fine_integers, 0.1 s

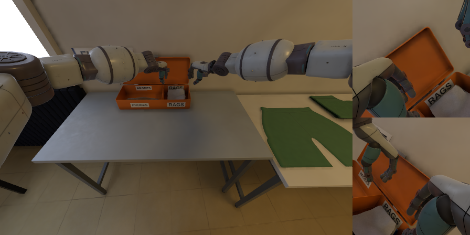R 961 -109 1036, 33 21 -92, 78 49 39, 30, tips 21 33 154, 30 83 155, 6 83 155. L 1004 87 1015, 29 -6 -96, -94 19 -29, 29, tips 21 -33 153, 30 -83 154, 6 -83 154. Base. Head 0 45. Camera 196 0 1448, 71 0 -71, 0 -100 0
96053,-10910,103633,14091,25409,5135,2965,2107,3297,15356,2964,8282,15475,587,8322,15452,100445,8689,101526,-18593,22689,-3360,2937,2087,-3334,15308,2996,-8331,15427,591,-8290,15436,0,0,0,12,7864

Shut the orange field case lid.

95544,-11278,103834,13964,25522,5301,2963,2121,3270,15360,2961,8288,15473,590,8329,15448,100246,8897,101620,-18644,22630,-3342,2894,2107,-3355,15309,2993,-8338,15425,594,-8297,15432,-1,23,0,15,7858
